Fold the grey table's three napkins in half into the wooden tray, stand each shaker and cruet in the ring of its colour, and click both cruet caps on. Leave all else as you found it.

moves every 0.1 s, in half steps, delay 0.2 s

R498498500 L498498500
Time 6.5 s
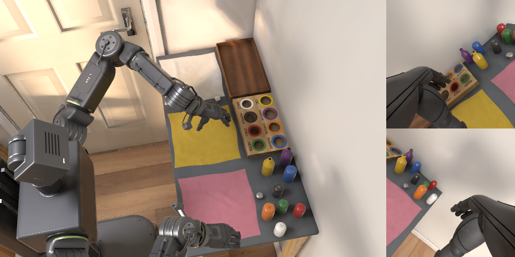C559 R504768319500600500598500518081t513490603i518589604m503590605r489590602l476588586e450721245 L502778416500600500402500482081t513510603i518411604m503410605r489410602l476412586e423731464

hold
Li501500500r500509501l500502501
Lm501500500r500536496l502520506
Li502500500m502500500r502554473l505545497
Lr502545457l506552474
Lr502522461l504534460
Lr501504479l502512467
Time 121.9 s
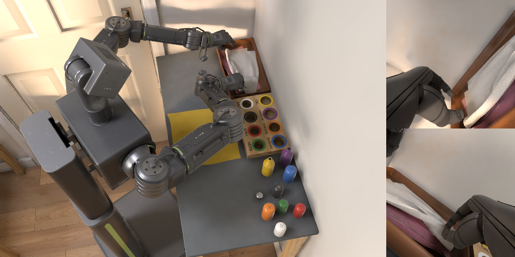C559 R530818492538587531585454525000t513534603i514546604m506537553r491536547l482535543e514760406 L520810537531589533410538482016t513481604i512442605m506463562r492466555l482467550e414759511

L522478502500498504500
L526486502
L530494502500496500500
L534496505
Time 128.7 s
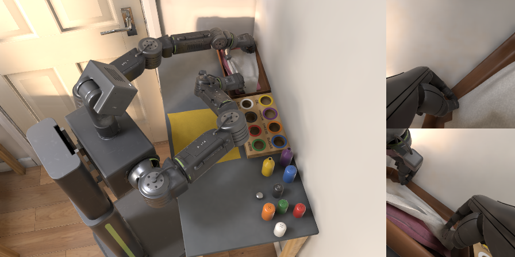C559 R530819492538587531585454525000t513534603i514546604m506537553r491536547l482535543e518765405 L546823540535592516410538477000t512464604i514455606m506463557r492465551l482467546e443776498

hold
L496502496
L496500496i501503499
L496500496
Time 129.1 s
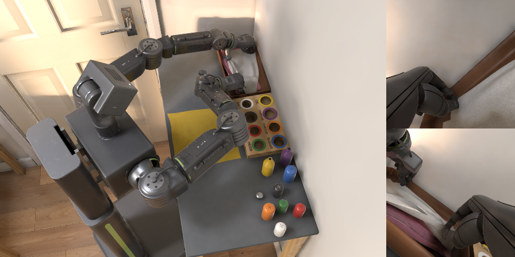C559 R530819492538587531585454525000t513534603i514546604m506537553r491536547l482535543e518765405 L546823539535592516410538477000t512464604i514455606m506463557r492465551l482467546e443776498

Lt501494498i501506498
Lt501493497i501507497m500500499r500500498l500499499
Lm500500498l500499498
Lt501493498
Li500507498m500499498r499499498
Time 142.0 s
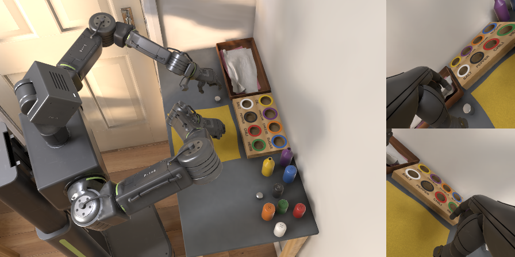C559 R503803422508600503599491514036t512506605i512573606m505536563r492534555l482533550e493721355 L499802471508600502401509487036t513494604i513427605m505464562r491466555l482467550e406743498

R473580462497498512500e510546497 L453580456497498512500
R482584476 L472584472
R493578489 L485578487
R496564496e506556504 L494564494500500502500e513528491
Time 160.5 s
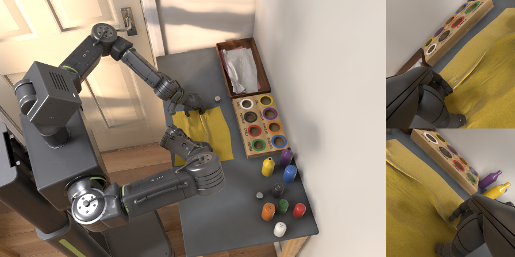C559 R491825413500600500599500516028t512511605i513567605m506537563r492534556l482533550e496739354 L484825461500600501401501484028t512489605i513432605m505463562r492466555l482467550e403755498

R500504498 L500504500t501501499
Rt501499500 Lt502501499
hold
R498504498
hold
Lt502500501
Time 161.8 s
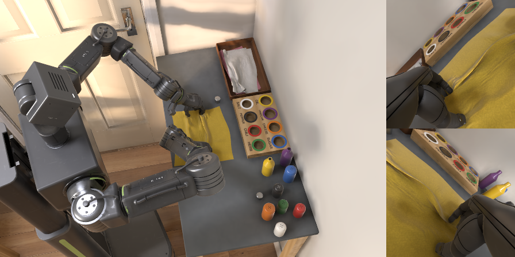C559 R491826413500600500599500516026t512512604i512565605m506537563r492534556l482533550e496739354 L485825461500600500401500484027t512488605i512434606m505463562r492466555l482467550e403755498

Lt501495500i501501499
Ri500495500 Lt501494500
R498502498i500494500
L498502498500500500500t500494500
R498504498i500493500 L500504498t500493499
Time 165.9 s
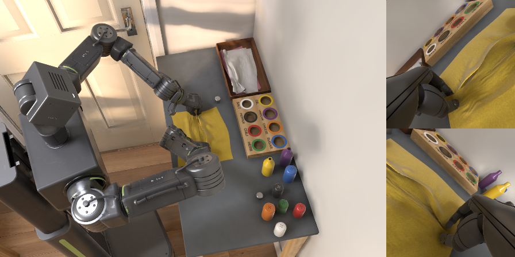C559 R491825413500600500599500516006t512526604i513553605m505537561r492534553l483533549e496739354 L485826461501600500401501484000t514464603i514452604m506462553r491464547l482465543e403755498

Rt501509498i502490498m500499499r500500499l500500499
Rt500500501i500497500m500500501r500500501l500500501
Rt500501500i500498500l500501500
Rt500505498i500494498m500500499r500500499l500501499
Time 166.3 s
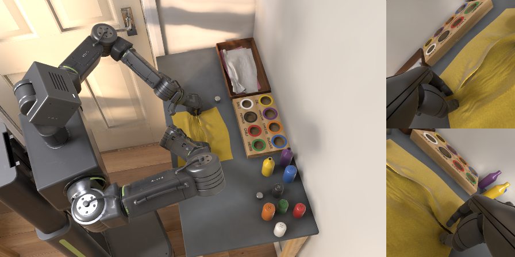C559 R491825413500600500599500516003t513529604i513553604m505537561r492534555l482533550e496739354 L485826461501600500401501484000t514464603i513452604m506462553r491464547l482465543e403755498

Rt500509497i501491497m500500497r500500497l501500498
Rt500505499i500496499l501500498
R500502500t500499501i500501501m500500497r500500498l500500498
Rt500498501i500502501m500500497r500500498l500500498
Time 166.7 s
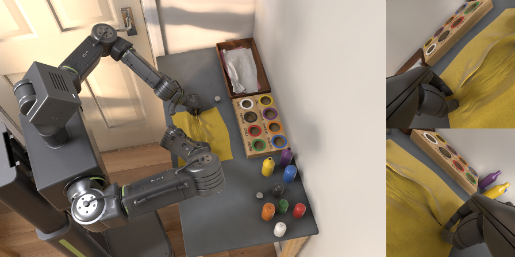C559 R491825413500600500599500516000t513534602i514546603m505537560r492534554l482533549e496739354 L485826461501600500401501484000t514464603i513452604m506462553r491464547l482465543e403755498

Rm500500498
R500500498m500499500
Rt499498501i499502501m500500502r500500501l500500501
Rr500500502
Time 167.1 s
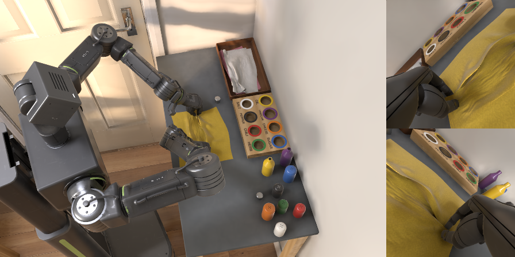C559 R491825413500600500599500516000t513532604i514548604m505536558r492534551l482533546e496739354 L485826461501600500401501484000t514464603i513452604m506462553r491464547l482465543e403755498

Rm500500502
R500498500500502502500t500496500i500503500l500500501
R502496500t500491500i499508500m500500502r500500502l500500501
R504494498t500488500i499511500m500500502l500500501
R504492498t500490500m500500502l500500501
R504492498498500502500r500500502l500500501
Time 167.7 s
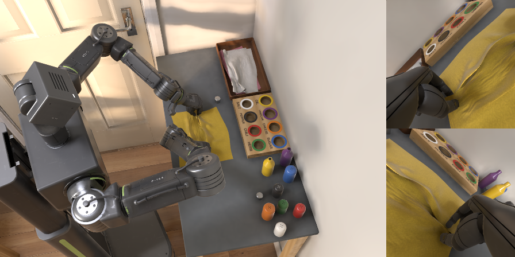C559 R491825413500600500599500515007t512526604i513554605m505537560r492534554l482533548e496739354 L485826461501600500401501484000t514464603i513452604m506462553r491464547l482465543e403755498

R506494498i500502500m500500501l500500501
R506496498
R508498499l501500501
R508498499
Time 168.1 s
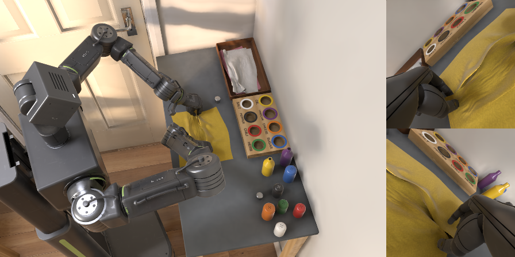C559 R492824413499600499599501515018t512518604i512561605m505536562r492534556l482533549e496738353 L485826461501600500401501484000t514464603i513452604m506462553r491464547l482465543e403755498

R508500499
R506502498500500502500
R504504498
R502504498
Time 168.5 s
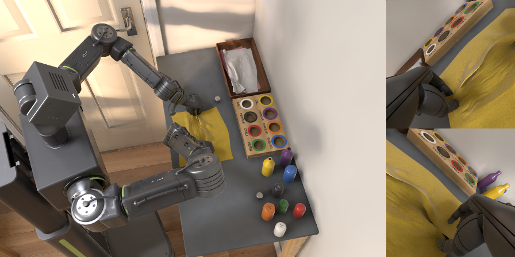C559 R494824413499600499599501515018t512518604i513561605m505536562r492534556l483533550e497738353 L485826461501600500401501484000t514464603i513452604m506462553r491464547l482465543e403755498

R500504498
hold
hold
hold
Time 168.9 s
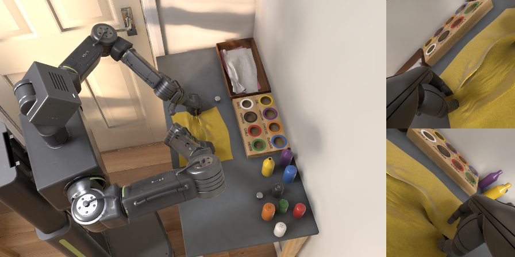C559 R494825413498600499599502515018t512518604i513561605m505536562r492534556l483533550e497738352 L485826461501600500401501484000t514464603i513452604m506462553r491464547l482465543e403755498

hold
R500502498500500498500
R500504498
R498506498
R498506500502500498500
R498506500
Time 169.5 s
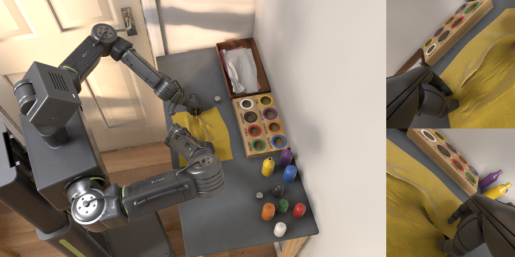C559 R494825413498600499599502515018t512518604i513561605m505536562r492534556l483533550e497738353 L485826461501600500401501484000t514464603i513452604m506462553r491464547l482465543e403755498

hold
R498506498500500500500
hold
hold
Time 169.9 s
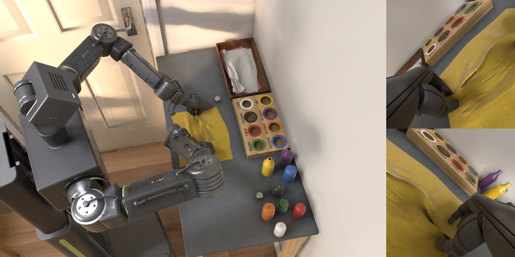C559 R494826413500600500599500515018t512518604i512561605m505536562r492534556l483533550e497739353 L484826461501600500401501484000t514464603i513451604m506462553r491464547l482465543e403755498

Rt500504500i500496500
R500504500
hold
Rt501505500i501495500
R498504498t501505500i501495500
Rt501506500
R498504498t501506500i501494500
Rt500506500i500493500
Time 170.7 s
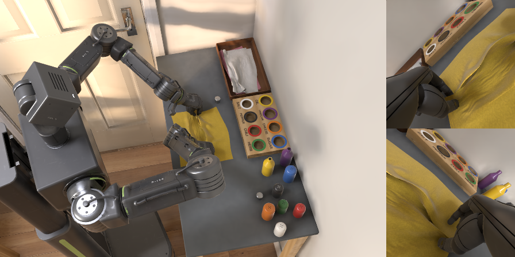C559 R494825413500600500599500515015t512521605i512560606m505536562r492534556l483533550e497739353 L485826461501600500401501484000t514464603i513452604m506462553r491464547l482465543e403755498

hold
Rt500506499i501496499
Rt500505500i501497499
R496504498t500505500
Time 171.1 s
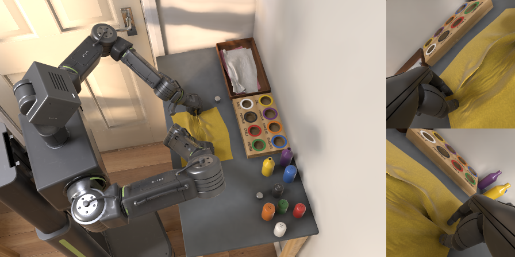C559 R494825413500600500599500515009t513526605i512559606m505536562r492534556l483533550e497739353 L485826461501600500401501484000t514464603i513452604m506462553r491464547l482465543e403755498

Rt500504500
Rt500506499
Rt500506499
hold
Rt500505500
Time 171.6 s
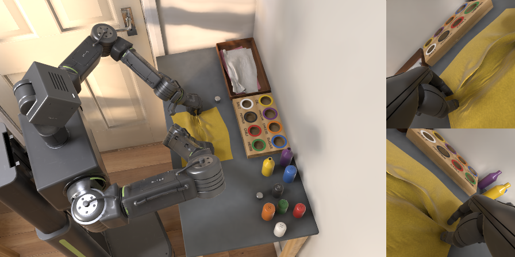C559 R494825413500600500599500515005t513530605i512559606m505537562r492534556l483533550e497739353 L485826461501600500401501484000t514464603i513452604m506462553r491464547l482465543e403755498

Rt500505500
Rt500507499
R500506498t500507499
Rt501509497i501493499m500500499r500500499
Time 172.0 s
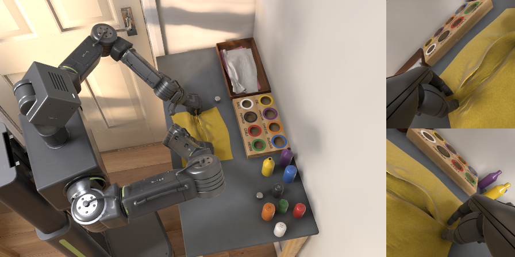C559 R494825413500600500599500515001t513533605i513558606m505537562r492534556l483533550e497739353 L484826461501600500401501484000t514464603i513451604m506462553r491464547l482465543e403755498

R502504498t502515494i502487496m500500497r500500497l500500498
Rt502520493i502483495
Rm500500497
Rm500500497r500500498l500500498
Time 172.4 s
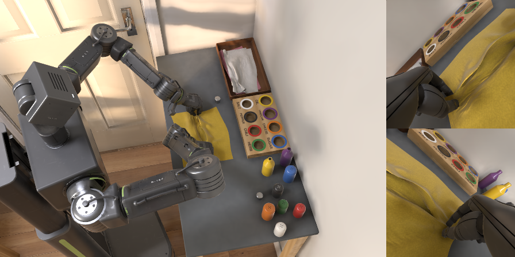C559 R493825413499600500599501515000t513537605i514552605m506537561r492534555l483533550e497739353 L484826461501600500401501484000t513464603i513451604m506462553r491464547l482465543e403755498

Rr500500498
R502504498t502517493i502486495m500500497r500500498l500500498
Rr500500498l500500498
Rr500500498
Rm500500497r500500498l500501498
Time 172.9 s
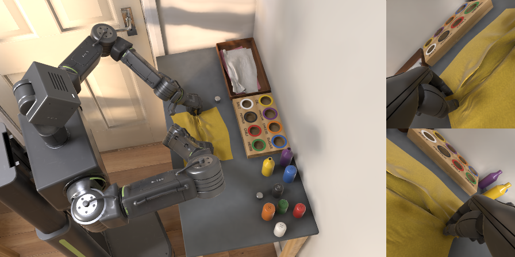C559 R494825413499600500599501515000t512540605i513551605m506537557r492534551l482533546e497739353 L484826461501600500401501484000t513464603i513451604m506462553r491464547l482465543e403755498

Rr500500498
Rl500501498
Rm500500498r499501498
Rm500500498l500501499
hold
Rr500501499
hold
Rr500501500
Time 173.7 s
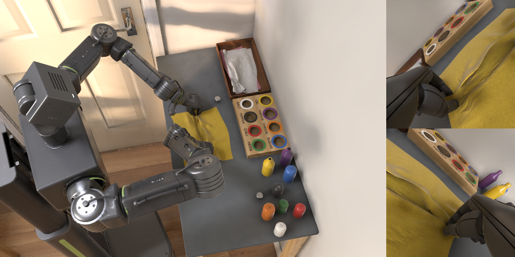C559 R494825413499600500599501515000t512540605i513551605m506538554r492536547l482535543e497739353 L484826461501600500401501484000t513464603i513451604m506462553r491464547l482465543e403755498

Rr500501500
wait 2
R502500498 L500502498
R502498498 L500498498
R504492498e498488504 L500494498
R504486498e498478504 L500488498
R504482498e495470508 L500482498
R502478498e496466506 L498478498
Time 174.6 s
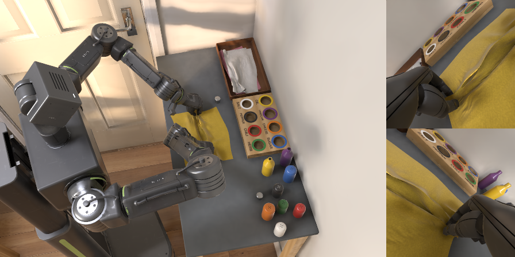C559 R494825413499600500599501515000t512540605i513551605m506538553r492536547l482535543e497739353 L485825461500600500401500484000t513464603i513451604m506462553r491464547l482465543e403755498

R502478498 L498478498
R502478498 L498478498
R504480498 L500480500500500502500
R504480498 L500480500
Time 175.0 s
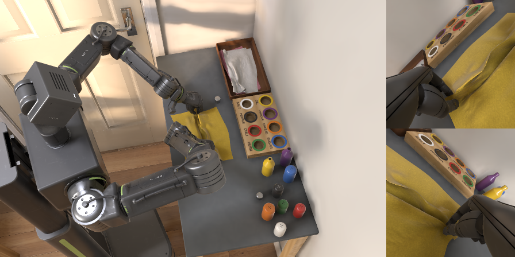C559 R495822413499600500599501515000t512540605i513551605m506538553r492536547l482535543e496734354 L485822461500600500401500484000t513463603i513451604m506462553r491464547l482465543e403754498

R502484498 L500484498
R502486498 L500486498
hold
hold
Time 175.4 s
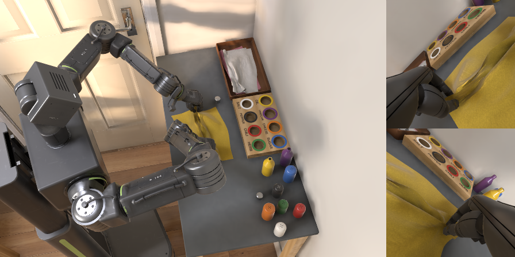C559 R496819413499600500599501515000t512540605i513551605m506538553r492536547l482535543e496731353 L485820461499600500401499484000t513463603i513451604m506462553r491464547l482465543e402752499

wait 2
R496502498
R494506498500500498500
R492510497
R490512497
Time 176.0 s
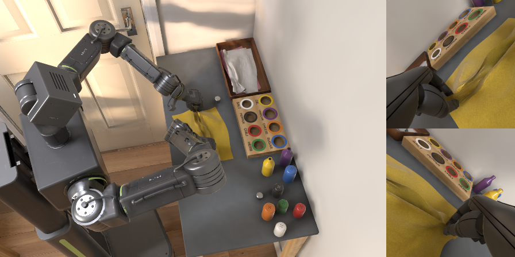C559 R496818413499600500599501515000t512540605i513551605m506538553r492536547l482535543e496731352 L485819461499600500401499484000t513463603i513451604m506462553r491464547l482465543e402752499

R486514497
R484514497502498500500
R484512497
R486510497
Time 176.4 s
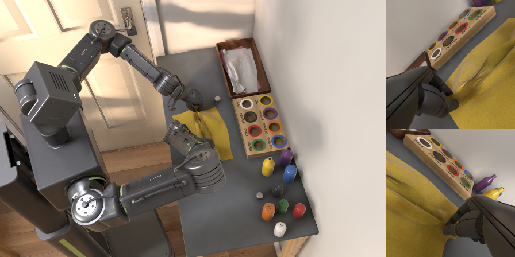C559 R495820413500600500599500515000t512540605i513551605m506538553r492536547l482535543e496732353 L485819461499600500401499484000t513463603i513451604m506462553r491464547l482465543e402752499

R484510497
R482510497500500498500
R482510497
R480508498
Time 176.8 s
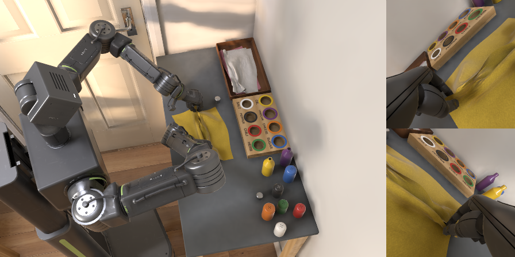C559 R492822413500600500599500516000t512540605i513551605m506538553r492536547l482535543e496734354 L485819461499600500401499484000t513463603i513451604m506462553r491464547l482465543e402752499

R480506498e497500512
R480504496
R480504494
R480504494
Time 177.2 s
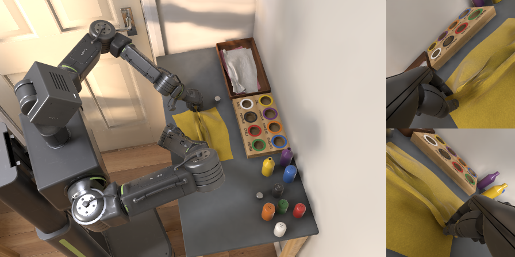C559 R489824413501600500599499516000t512540605i513551605m506538553r492536547l482535543e495736356 L485819461499600500401499484000t513463603i513451604m506462553r491464547l482465543e402752499

R480502494
R480502494
R482500495
R486500497
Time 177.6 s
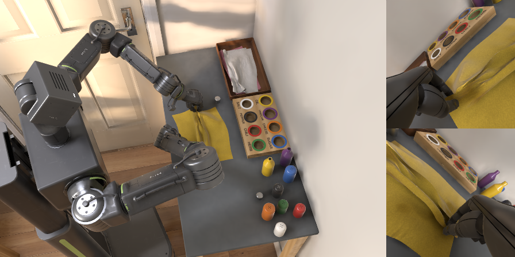C559 R486824413501600500599499516000t512540605i513551605m506538553r492536547l482535543e495736357 L485819461499600500401499484000t513463603i513451604m506462553r491464547l482465543e402752499

R492500497
hold
hold
hold
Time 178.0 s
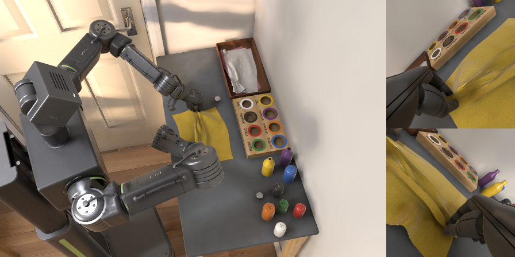C559 R484825412501600500599499516000t512540605i513551605m506538553r492536547l482535543e495736358 L485819461499600500401499484000t513463603i513451604m506462553r491464547l482465543e402752499

R500498498t502512496i502489497
R502496498500500502500t500493501i500503500m500498503r500500501l500500501
R504494498t500474502i499519501m500497505r500498506l500499504
R506494498t500467500i499524500m500499505r500498505l501498504
R506494498500500502500i500521500m500500503l500499503
R506496498t500482498m500501505r500500502l500500502
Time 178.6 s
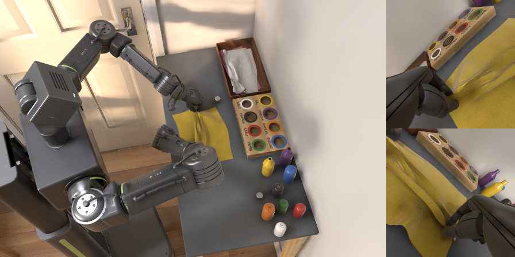C559 R484824412500600500599500516000t513534606i513555605m506536556r492535549l482535544e495736358 L485819461499600500401499484000t513463603i513451604m506462553r491464547l482465543e402752499

R508496499500502502500i500503500r500500502l500500501
R508498499500502502500l500500501
R510498499r500500502l500500501
R510498499500500502500l500500501
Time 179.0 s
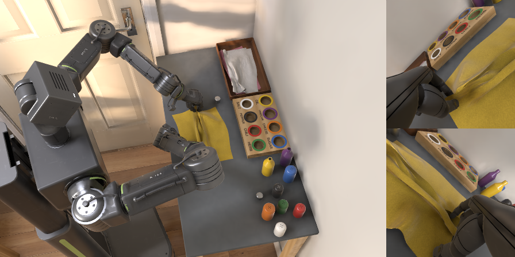C559 R486824412499600500599501516038t513505605i513576605m506536562r492534553l482534548e495736357 L485819461499600500401499484000t513463603i513451604m506462553r491464547l482465543e402752499

R510498499
R510498499r500500501l501499502
R510498499
R510498501
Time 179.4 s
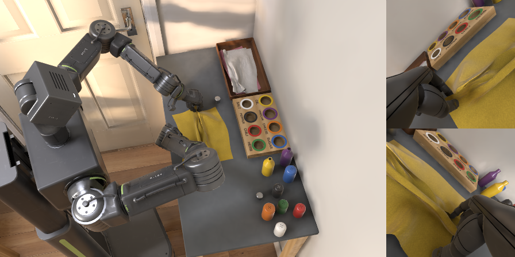C559 R487824413498600500599502515040t513503605i512575606m506537563r492534555l482534549e496735356 L485819461499600500401499484000t513463603i513451604m506462553r491464547l482465543e402752499

R508500501
R508500501500500502500
R506500498
R506500498
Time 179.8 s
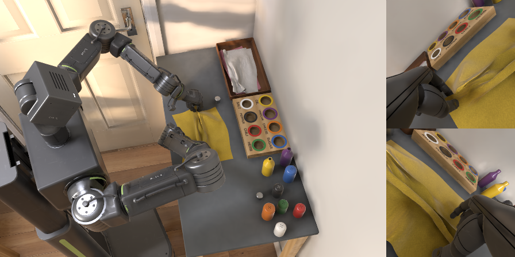C559 R489824413498600500599502515040t513503605i512575606m506537563r492534556l482533550e496735355 L485819461499600500401499484000t513463603i513451604m506462553r491464547l482465543e402752499

R504500498
R504504498
hold
R502506498
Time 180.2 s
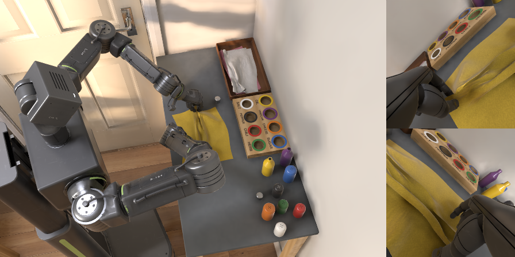C559 R490824413497600499599503515040t513503605i512575606m506537563r492534556l482533550e496735355 L485819461499600500401499484000t513463603i513451604m506462553r491464547l482465543e402752499

hold
hold
hold
hold
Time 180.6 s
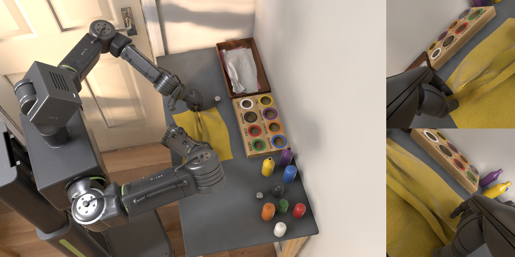C559 R491825413497600499599503515040t513503605i512575606m506537563r492534556l482533550e496736355 L485819461499600500401499484000t513463603i513451604m506462553r491464547l482465543e402752499

hold
R498500498
R498502498
R498504498
R498504498
R498504498
hold
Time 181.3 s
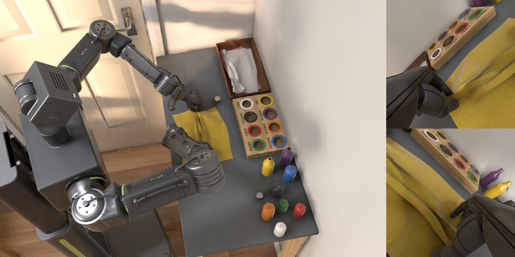C559 R491825413497600499599503515040t513503605i512575606m506537563r492534556l482533550e496737355 L485819461499600500401499484000t513463603i513451604m506462553r491464547l482465543e402752499

hold
hold
Ri501500500
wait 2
Rt500503500i500495500
R496502498
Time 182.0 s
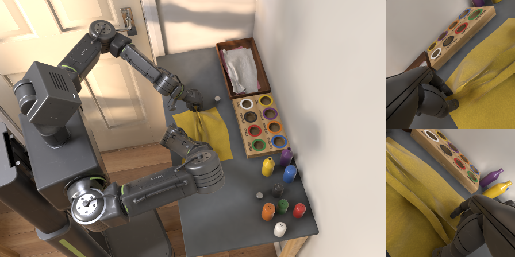C559 R491825413498600500599502515040t513503605i512576605m506537563r492534556l482533550e496737355 L485819461499600500401499484000t513463603i513451604m506462553r491464547l482465543e402752499

R494502498500500502500t500503500
R492502495t500503500i500494500
R490502495500500504500t500503500
R490502495t500503500
Rt500503500
R492502497i501498501
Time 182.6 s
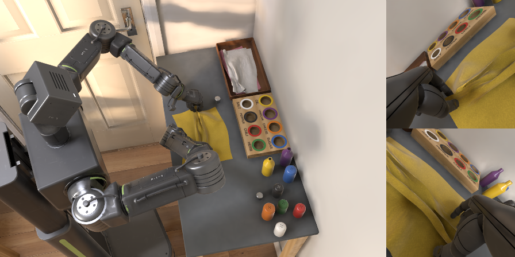C559 R490825413497600500599503515036t513507605i512575605m506537563r492534556l482533550e496737355 L485819461499600500401499484000t513463603i513451604m506462553r491464547l482465543e402752499

R490502497500500504500t500503500
R490502497t500503500i501498501
R492502497t500503500i501499500
R492502497t500503500i501499500
